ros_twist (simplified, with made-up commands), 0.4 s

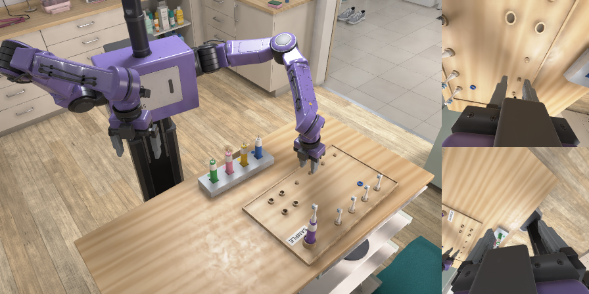R 475 -159 366, 0 0 -100, -57 -82 0, 94. L 542 390 101, -6 16 -99, -95 -30 1, 34. Base. Camera 1244 -270 1004, -69 32 -65, 46 89 -5

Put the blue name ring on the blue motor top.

right_twist: {linear: {x: 0.000, y: 0.000, z: 0.000}, angular: {x: 0.00, y: 0.00, z: 0.00}}
right_gripper: {position: 0.094}
left_twist: {linear: {x: 0.093, y: 0.160, z: -0.042}, angular: {x: 0.28, y: 0.02, z: -0.68}}
left_gripper: {position: 0.034}
cmd_vel: {linear: {x: 0.000, y: 0.000}, angular: {z: 0.000}}
